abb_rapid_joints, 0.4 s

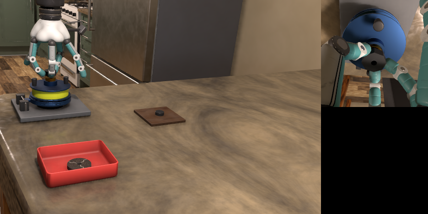R joints -17 30 119 0 31 169, 494 133 123, 0 0 -100, -89 -46 0, 29, tips 0 -22 145, 90 -29 145, 13 18 146, -13 19 146, -100 -33 140. Torso joints 865. Base. Camera -58 -788 421, 71 62 -34, 68 -72 10
MoveAbsJ [-17.0,30.2,119.0,0.0,30.7,169.4], vmax, fine, tool0;
g_MoveTo 28.6;
Set_thumb [0.0,-22.2,145.4];
Set_index [89.7,-28.9,145.3];
Set_middle [12.5,17.5,145.5];
Set_ring [-13.0,19.1,146.0];
Set_little [-100.0,-32.7,139.9];
Set_torso [864.6];
Set_base [0.0,0.0,0.0];

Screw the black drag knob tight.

MoveAbsJ [-17.0,30.1,119.1,0.2,30.5,161.5], vmax, fine, tool0;
g_MoveTo 31.9;
Set_thumb [0.0,-24.1,145.0];
Set_index [89.6,-28.8,145.4];
Set_middle [13.5,19.0,145.1];
Set_ring [-14.5,20.5,145.5];
Set_little [-100.0,-32.4,140.1];
